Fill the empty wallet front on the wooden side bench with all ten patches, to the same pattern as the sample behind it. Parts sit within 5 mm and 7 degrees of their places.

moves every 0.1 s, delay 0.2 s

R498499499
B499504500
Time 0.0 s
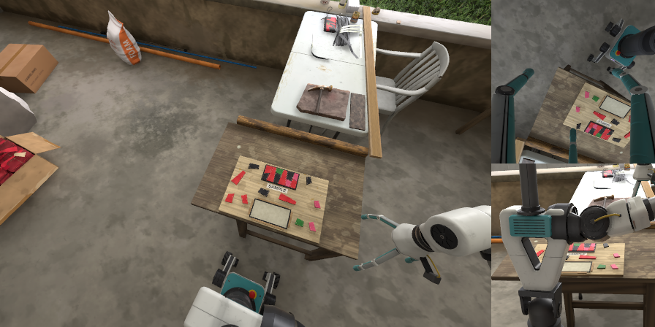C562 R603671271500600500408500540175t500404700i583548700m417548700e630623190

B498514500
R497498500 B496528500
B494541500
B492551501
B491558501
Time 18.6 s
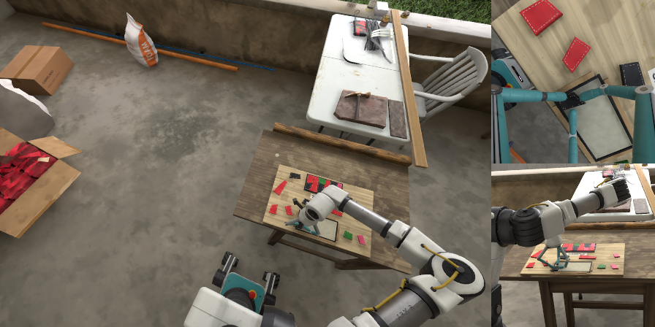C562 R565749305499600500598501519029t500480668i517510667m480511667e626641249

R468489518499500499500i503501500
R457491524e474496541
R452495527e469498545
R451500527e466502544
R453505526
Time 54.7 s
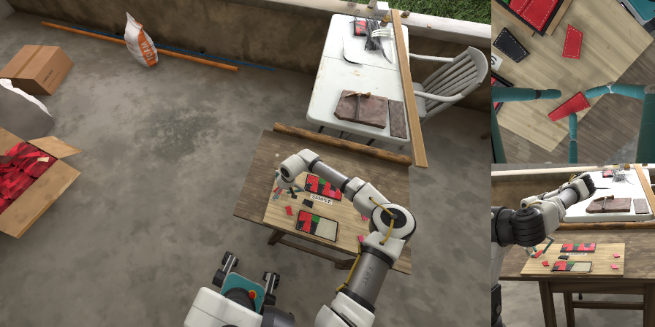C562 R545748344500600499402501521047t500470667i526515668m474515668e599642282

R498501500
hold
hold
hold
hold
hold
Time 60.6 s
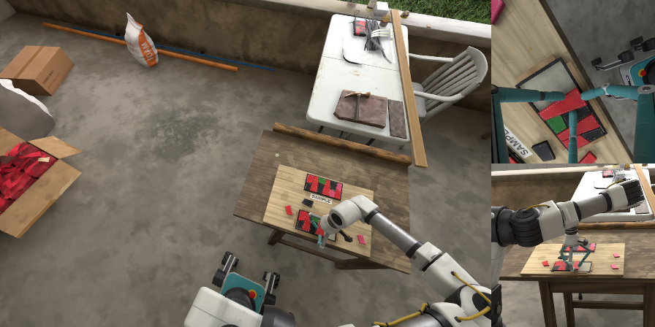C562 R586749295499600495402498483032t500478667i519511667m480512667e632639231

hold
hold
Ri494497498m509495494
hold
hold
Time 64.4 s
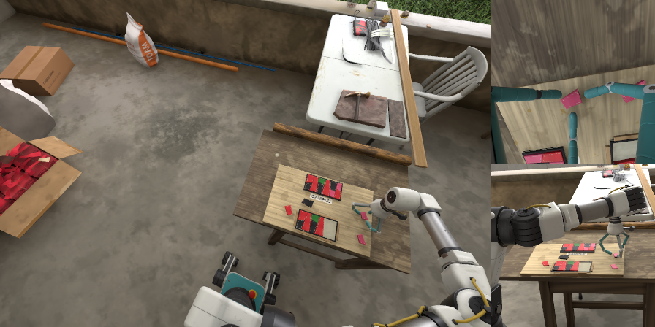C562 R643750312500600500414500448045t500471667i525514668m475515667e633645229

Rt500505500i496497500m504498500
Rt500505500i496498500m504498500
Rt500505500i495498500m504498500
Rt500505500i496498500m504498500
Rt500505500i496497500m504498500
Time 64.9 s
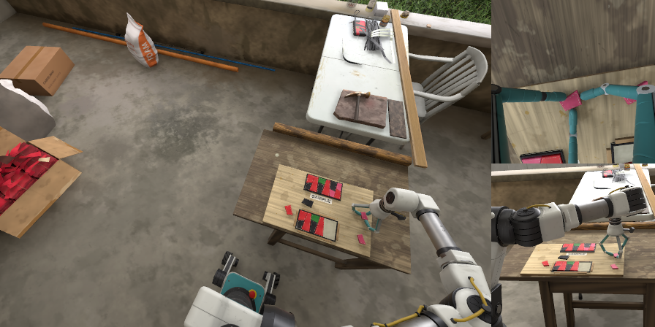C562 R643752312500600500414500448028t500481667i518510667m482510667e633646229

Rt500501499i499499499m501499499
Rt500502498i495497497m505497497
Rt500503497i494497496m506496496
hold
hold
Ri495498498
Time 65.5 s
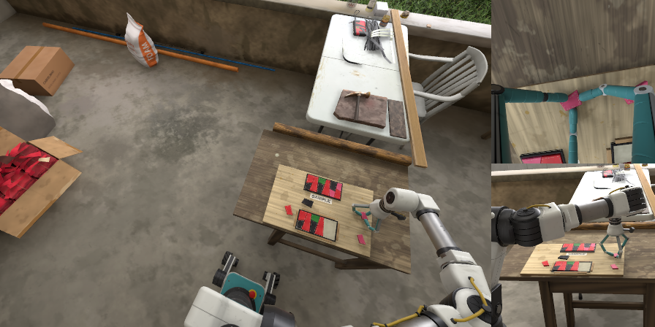C562 R643752312500600500414500448023t500483667i516509667m483510667e633646229

R499497500t500503499
R499494500
R498490500
R498487499
hold
R499494499
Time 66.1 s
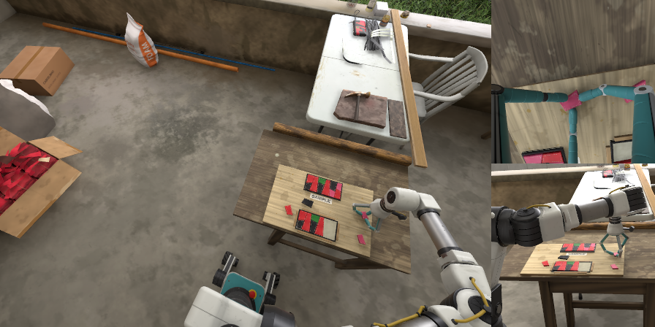C562 R643750312500600500414500448023t500483667i516509667m483510667e633645229

hold
hold
R497496499500497500500
R494494498500492500500
R487491495500480500500
R479489491500468500500e502495491
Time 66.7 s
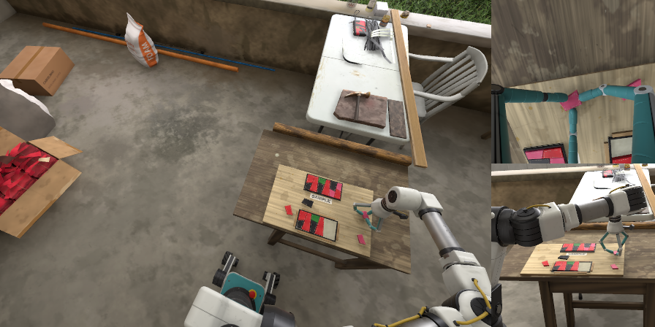C562 R642748312500600500415500447023t500483667i516509667m483510667e633644228

R472488489500457500500e502494490
R468488488499451500500e502496489
R467489488499448500500t500504498i494498497m507496496e501496492
R467492487499447500500t500505498i493498497
R467494488500447500500i493497497m508495496
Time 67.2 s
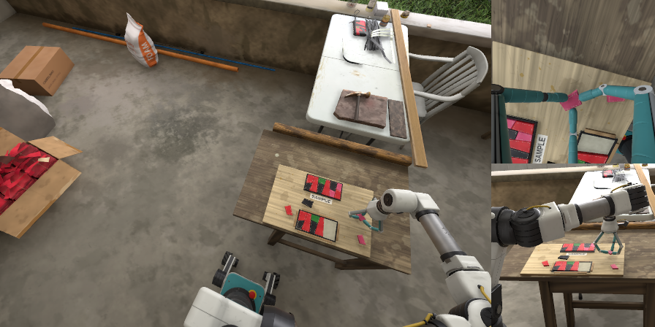C562 R633744309500600500450500413023t500483667i516509667m483510667e633641224

R466496487500447501500
R467498487499447501500
R467499487499447501500e501501496
R466500488499447500500e500499500
R466501488500447500500e500499499
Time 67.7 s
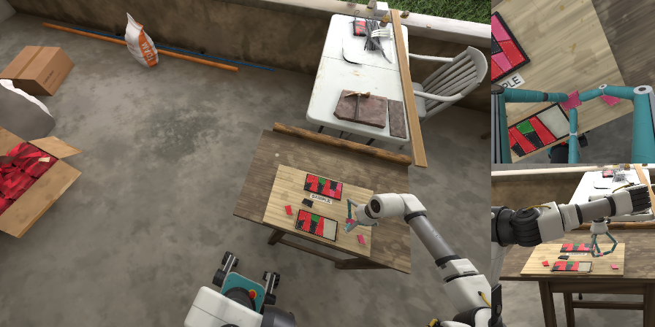C562 R619742304500600500529500404023t500483667i515509667m484510667e634641220

R467503487499447501500e500501501
R467505487499447501500e500502502
R468507488499449501500e500503503
R469508489500452501500e500503503
R474508490500459501500
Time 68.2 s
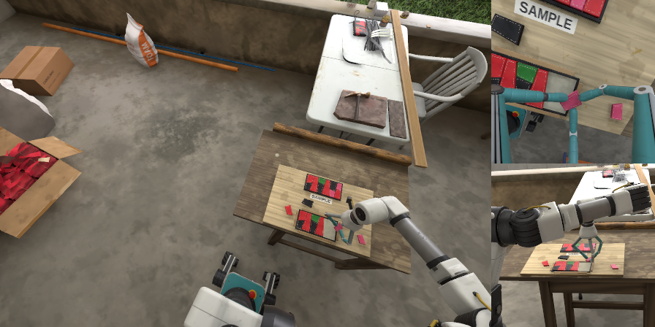C562 R605743298500600499590499456023t500483667i515509667m484510667e634641220

R479509492500467500500
R487506495500479500500
R492504497500488500500t500504498i494498498m506495496
R496501498t500503498i496498498m505496497
hold
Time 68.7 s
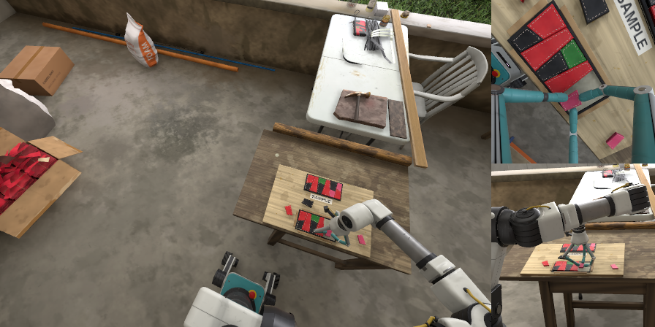C562 R595747294501600499599500514023t500483667i515509667m484510667e634642222

hold
hold
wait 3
R499500500501500500500
R499501500502499500500
R499502500
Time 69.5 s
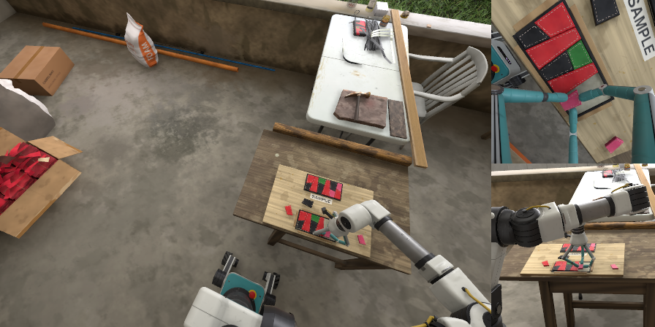C562 R594748294500600499598500518023t500483667i515509667m484510667e634642222

R499502500
R498502500
R497502500
hold
hold
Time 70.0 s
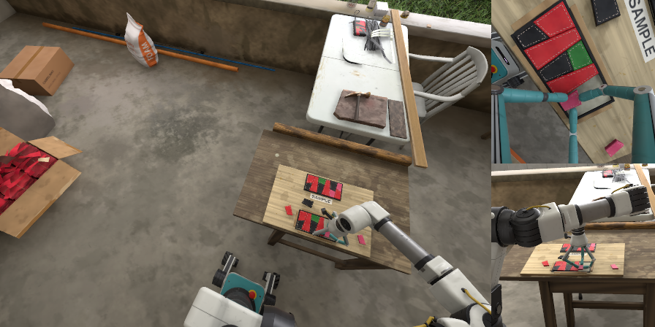C562 R594749294500600501598500519023t500483667i515509667m484510667e634642222

hold
Rt500503499i497499498m504497497
R499498499t500501500i499500500m501499500
Rt500499500i501500500m499500500
R499497500t500498500i501501500m499501500
R498495500t500497500i502501500m498501500
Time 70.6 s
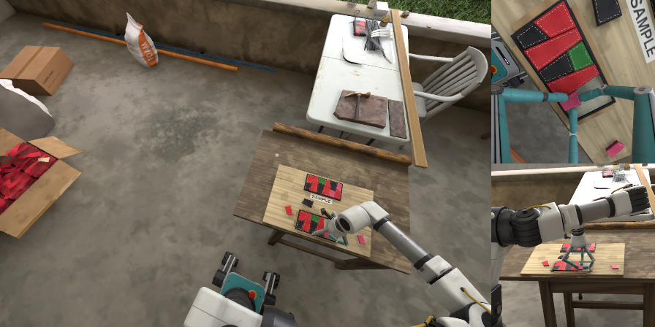C562 R593749294500600501598500519023t500483667i515509667m484510667e634643222

R498492500t500494500i506503500m495503500
R498491502500503500500t500490500i510505500m491505501
R497492505500508500500m493504500
R493492514500520500500
R489491522500531500500t500498501e495496523
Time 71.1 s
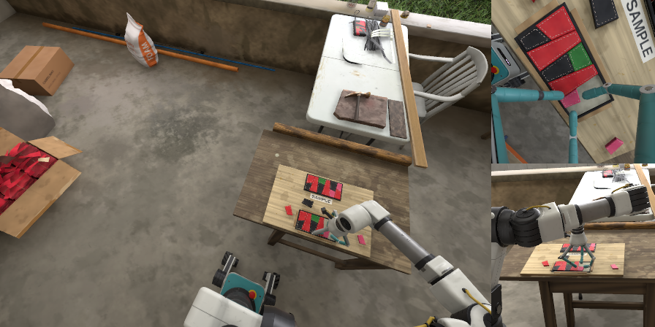C562 R593747295500600501599500515044t500472667i525514667m475514668e634642222

R486491530500541500500e492494532
R485492533500547500500e489495537
R484495535500549500500e489498536
R483498535500550500500e487501537
R483501535500550500500e487503535
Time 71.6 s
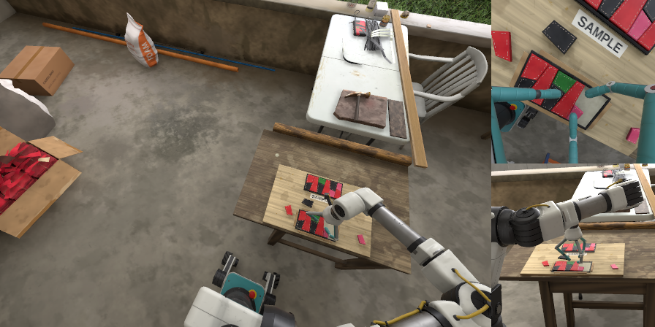C562 R589744306500600500593500463047t500470668i526515667m474515667e632640233

R483503535500550500500e485504535
R484506534500549500500e485505533
R485507532501546500500e485506530
R487509527501539500500e486507526
R490508521501531500500
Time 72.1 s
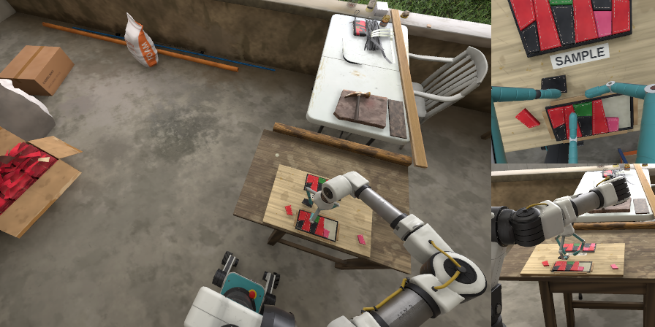C562 R582746323500600499536499407047t500470668i526515667m474515667e624641252

R493506514500520500500
R496504507500512500500
hold
R499500500
hold
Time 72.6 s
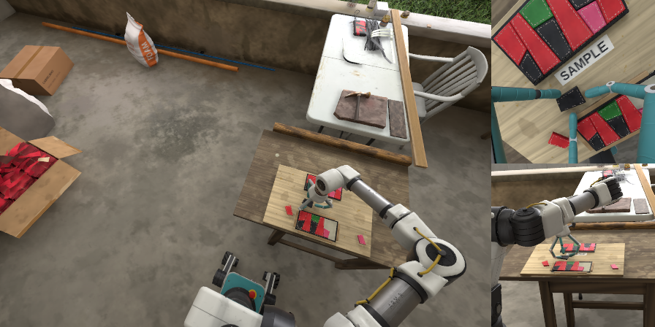C562 R579750329499600499505499400047t500470668i526515667m474515667e621643258

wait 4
R499502500t500505499i496498500m504498500
R499505500501500499500
Rt500505500i496498500m504498500
Rt500504500i496498500m504497500
Rt500504500i496498500m504497500
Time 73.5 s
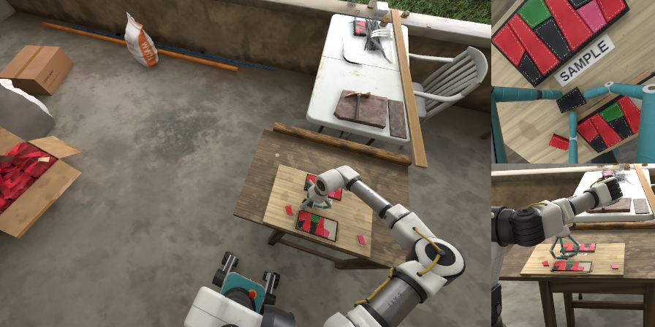C562 R579751330500600500505500400039t500474667i523513667m478513667e621643259

R499499499t500505500i496498500m504497500
Rt500501500i500499500m501500500
Rt500502499i497498498m504498498
Rt500504497i494496496m507496496
Rt500503498i495497498m505497497
Rt500504498
hold
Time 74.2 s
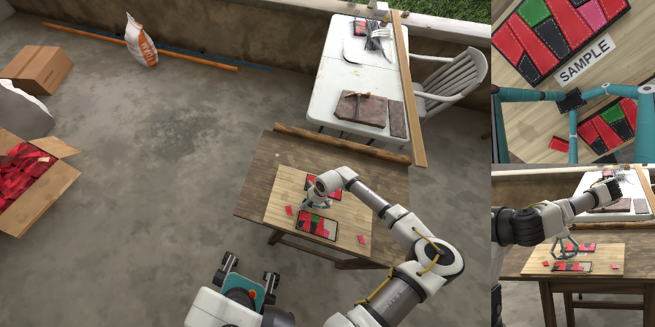C562 R579751330500600500505500400032t500478667i520511667m480512667e621643259

R499497500
R499495500m505496497
R499490500
R499488499
R499490499
hold
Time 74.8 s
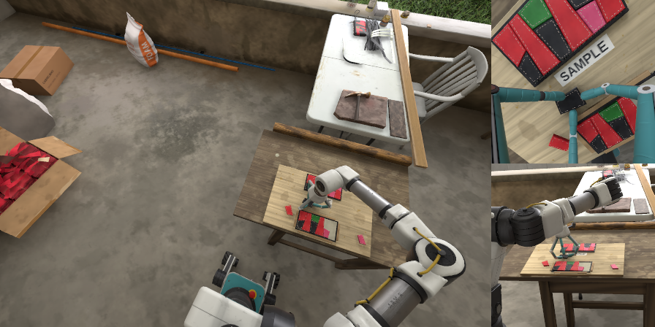C562 R579750330500600500505500400032t500478667i519511667m480512667e621643258

Ri495499497
R498498500
hold
hold
hold
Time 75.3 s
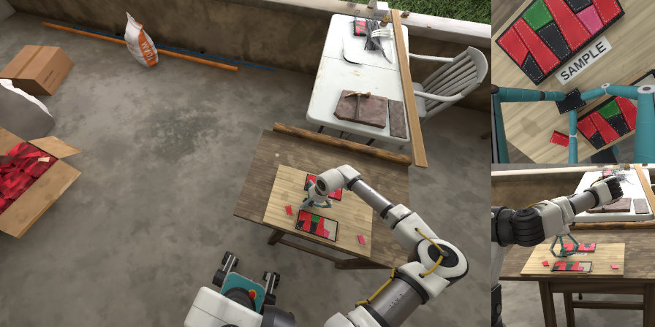C562 R579748330500600500505500400032t500478667i519511666m480511667e621642258

R500498498500496500500
R502496495500491500500
R507493490500480500500
R512491484500469500500
R516491479500459501500
R518492477499453501500m507496496e515499472
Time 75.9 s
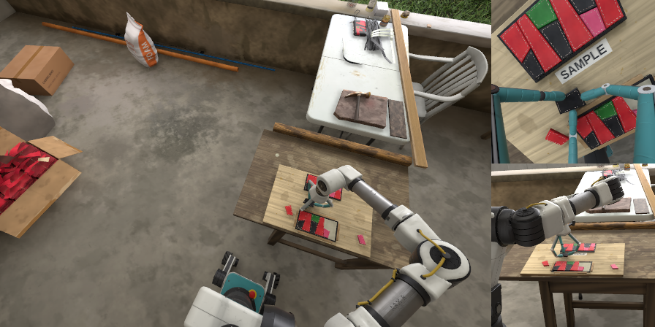C562 R581747327500600500520500402032t500478667i519511666m480511667e623641254

R519494476499451501500t500505498i494497498m508495496e514499472
R519496475500450500500t500506497m509495495e513500472
R519499475500450501500e512503472
R518501475500450501500e512504470
R518503476500451501500i493497497e510505473
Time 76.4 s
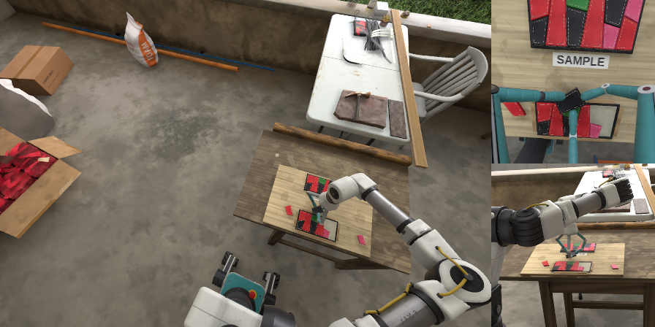C562 R588744318499600500575501434032t500478667i519511667m480512667e628641244

R517505477500453501500e509506474
R514506481500460501500e507506479
R511506485500469500500
R507505490500480500500
R503503494500489500500
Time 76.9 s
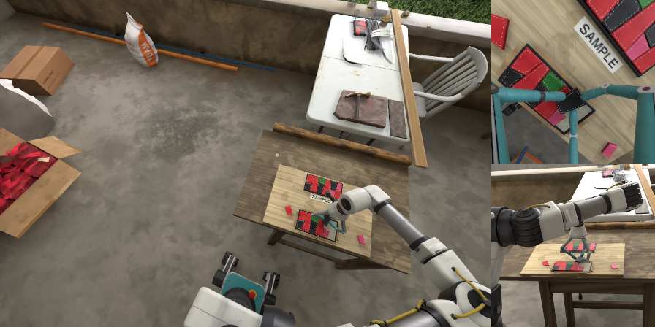C562 R596746308498600499600502500032t500478667i519511667m480512667e632642232

R501501497500495500500t500503499i495498498m506495497
hold
hold
hold
hold
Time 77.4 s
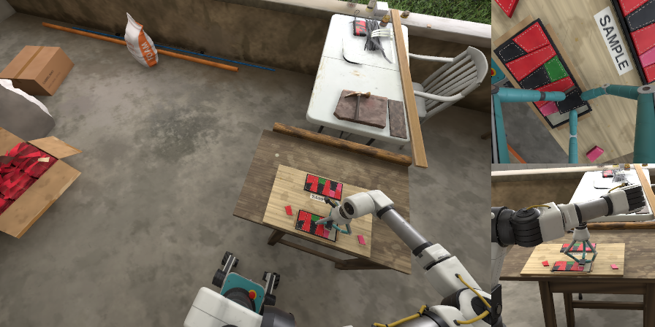C562 R598748305498600499598502520032t500478667i519511667m480511667e633643229

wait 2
R498500500501500500500
R498501500501499500500
R498502499
R498502499
R497502498
R496502497
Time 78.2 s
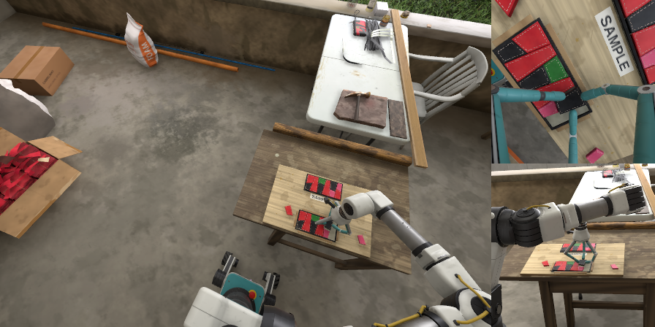C562 R598749305498600500598502520032t500478667i519511667m480511667e633643229

R497501497
hold
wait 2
Rt500502499i498499499m503498498
R499498499t500499500i499500500m501500500
Ri501501500m499500500
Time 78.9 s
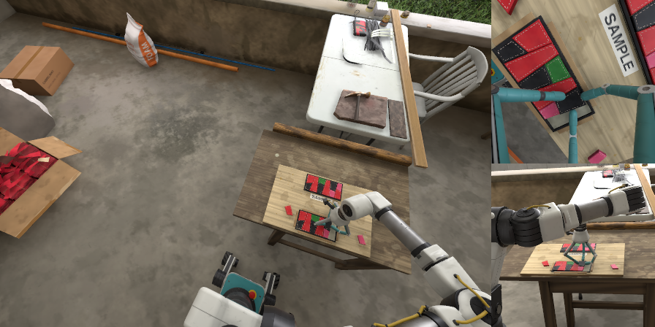C562 R597750305498600500598502520032t500478667i519511667m480511667e633644229

R499497500t500498500i502501500m498501500
R499495500t500496500i504502500m496502500
R498492500t500495500i505502500m496503500
R495490501501499500500
R489490503501498500500
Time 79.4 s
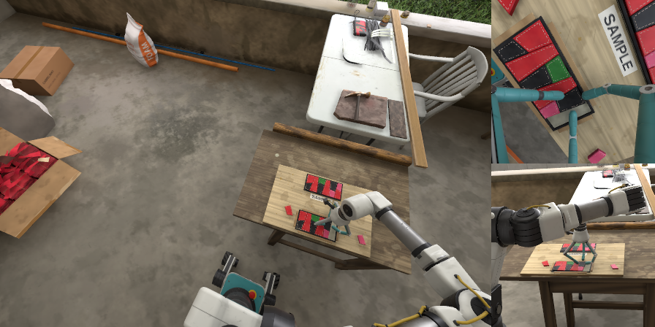C562 R597749305498600500598502520038t500474667i522513667m477513667e633644229

R477488508500494499500
R464487513500490499500
R452488518500486499500e487493538
R446491520500484499500e484494543
R443496521500484499500e480496547
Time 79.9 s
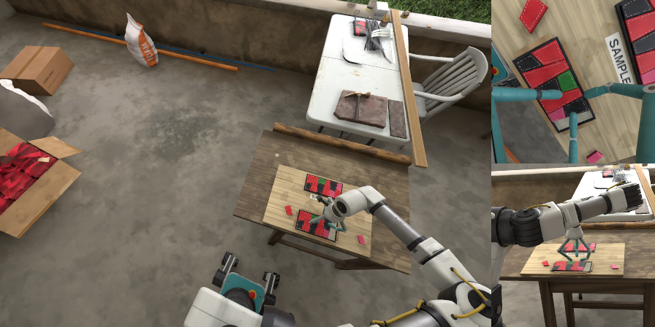C562 R588744308498600500596502529044t500472667i525514667m475514667e631642233

R443501521500484499500e478501547
R444506520500484500500e475504547
R447510519500485500500
R455512516501487500500
R465512512501490500500
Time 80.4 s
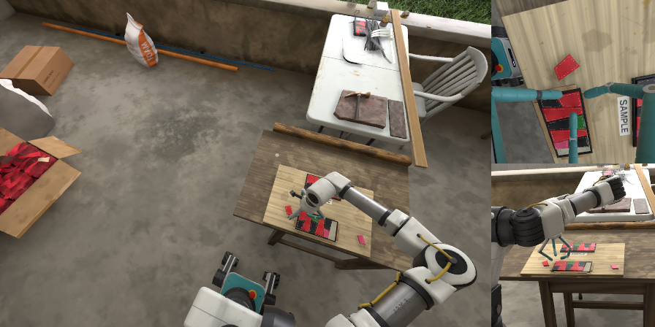C562 R565745318500600500586500551044t500472667i525514667m475514667e623640255

R477509507501493500500
R487506504
hold
R498501500
hold
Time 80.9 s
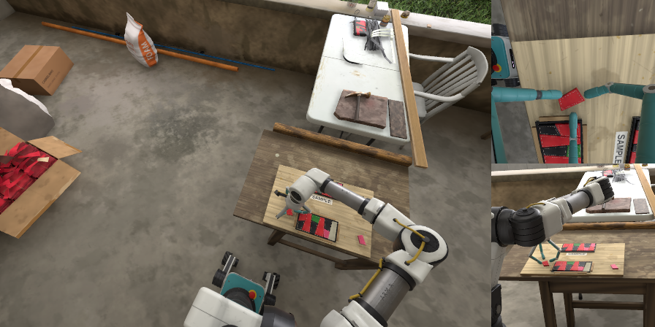C562 R553749322500600500579500561044t500472667i525514667m475514667e615643266

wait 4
R499502499t500504500i496498500m504497500
R499505499
R499505499t500504500i496498500m504497500
Rt500504500i496498500m504498500
Rt500504500i496498500m504498500
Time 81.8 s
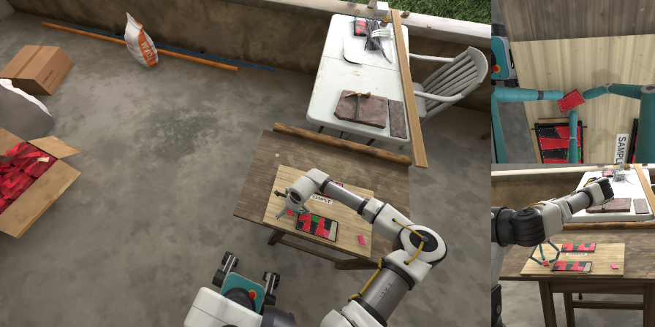C562 R553750322500600500579500561037t500475667i522512667m478512667e615644267

Rt500504500i496498500m504498500
Rt500504500i500500501m500500501
Rt500501499i498499499m503498498
Rt500502498i495497497m506497497
hold
Rt500504498i495497498m506496497
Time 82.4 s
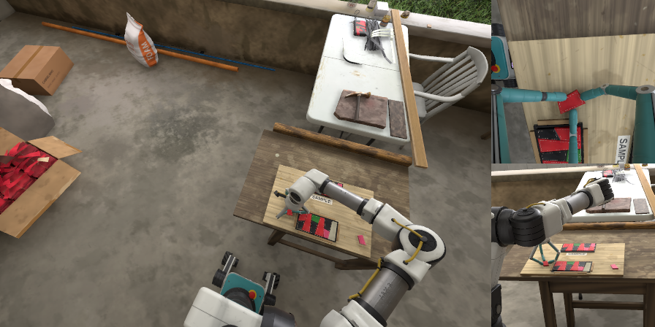C562 R553751322500600500579500561028t500480667i518510667m482511668e615645267

Rt500505498i494497498m506496497
R499497500t500506498m507495497
R499495500t500507497i493496497m508494496
R499490500t500505498i494497497m507495496
R499488499i496497498m505495497
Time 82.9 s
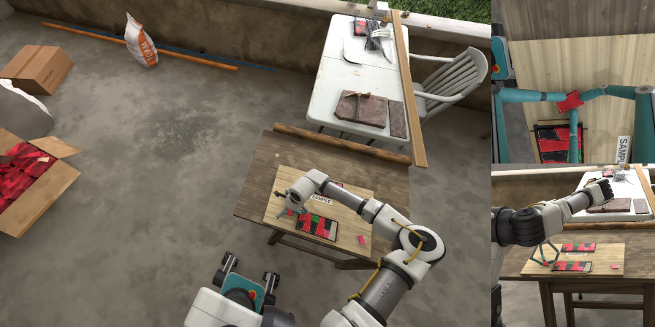C562 R553751322500600500579500561027t500480667i517510667m483511667e614645267

R499490499
hold
hold
hold
R500497499499503500500
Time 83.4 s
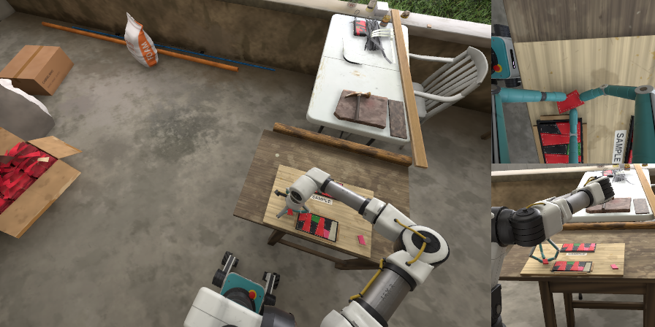C562 R553748322500600500579500561027t500480667i517510667m483511667e615643266

R502495497499508500500
R508493494500520500500
R514491490500532499500e511493485
R519490487500542499500e514492480
R520490485500547500500e515492477
